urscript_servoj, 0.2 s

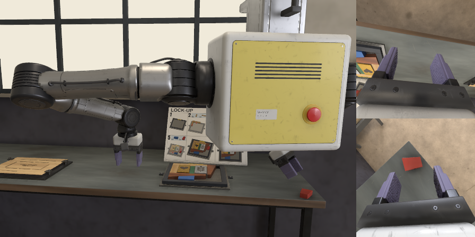R joints 81 38 -120 130 -89 94 -132, 248 -224 939, -44 -45 -78, -72 69 1, 65. L joints 74 90 -101 137 66 -67 39, 304 388 973, 11 -3 -99, 21 98 0, 65. Torso joints 411. Base. Camera -685 307 1288, 98 -10 -15, -10 -100 1
servoj([1.4135, 0.6653, -2.0885, 2.2673, -1.5584, 1.6403, -2.3017]) # right
rq_move(79) # right
servoj([1.2929, 1.5753, -1.7592, 2.3943, 1.1454, -1.1715, 0.6877]) # left
rq_move(78) # left
set_torso([0.411])
set_base([0.000, 0.000, 0.0000])

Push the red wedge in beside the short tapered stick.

servoj([1.3947, 0.6931, -2.1472, 2.2905, -1.6827, 1.6474, -2.3791]) # right
servoj([1.2933, 1.5748, -1.7586, 2.3932, 1.1457, -1.1727, 0.6872]) # left
set_base([0.000, 0.000, 0.0004])
